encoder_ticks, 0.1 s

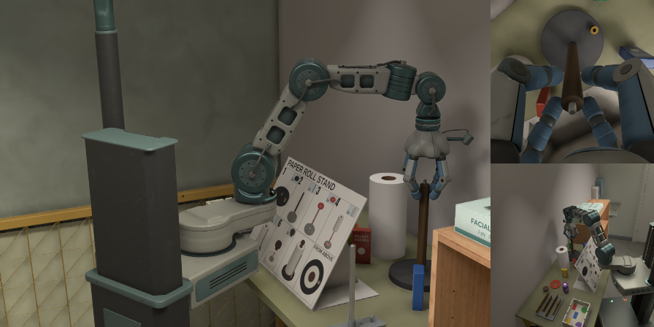R joints 13 45 24 78 0 78 138, 449 -399 241, 0 0 -100, -96 28 0, 36, tips 0 -27 157, 27 0 158, 0 28 158, -27 0 157. Torso joints 589. Base. Camera -1121 -1092 808, 75 60 -28, 62 -78 -3
2196,2559,2320,2934,2048,2937,3620,36,0,-27,157,27,0,158,0,28,158,-27,0,157,589,0,0,2048

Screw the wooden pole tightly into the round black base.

2225,2523,2305,2953,2046,2933,3307,36,0,-27,157,27,0,158,0,28,158,-27,0,157,589,0,0,2048
